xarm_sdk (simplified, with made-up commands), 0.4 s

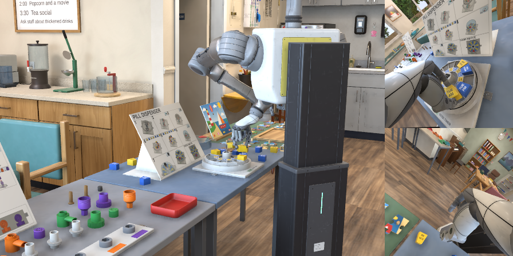R 486 -240 203, 0 0 -100, -72 -69 0, 35, tips 13 15 134, 16 86 135, 7 47 80, -11 43 71. L 340 57 98, 1 0 -100, 1 -100 0, 18, tips 14 -25 134, 17 -71 135, 7 -48 67, -11 -47 60. Base. Camera -1527 1078 600, 90 -38 -20, -39 -92 0
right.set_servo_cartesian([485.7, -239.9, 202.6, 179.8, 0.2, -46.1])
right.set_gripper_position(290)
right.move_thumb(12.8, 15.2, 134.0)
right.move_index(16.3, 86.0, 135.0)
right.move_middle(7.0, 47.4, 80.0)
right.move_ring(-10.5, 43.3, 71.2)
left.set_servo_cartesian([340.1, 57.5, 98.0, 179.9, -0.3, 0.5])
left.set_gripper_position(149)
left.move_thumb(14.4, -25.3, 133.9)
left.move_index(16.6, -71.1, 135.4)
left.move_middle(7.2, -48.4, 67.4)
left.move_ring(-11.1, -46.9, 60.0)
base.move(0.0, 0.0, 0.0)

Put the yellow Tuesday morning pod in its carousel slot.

right.move_thumb(13.0, 14.9, 134.0)
right.move_index(16.4, 86.2, 135.0)
right.move_ring(-10.5, 43.6, 70.5)
left.set_servo_cartesian([337.4, 58.6, 94.4, 180.2, 0.2, 2.0])
left.set_gripper_position(27)
left.move_thumb(15.4, -37.2, 131.8)
left.move_index(17.8, -59.5, 132.2)
left.move_middle(7.2, -48.4, 67.3)
left.move_ring(-11.1, -47.0, 60.0)
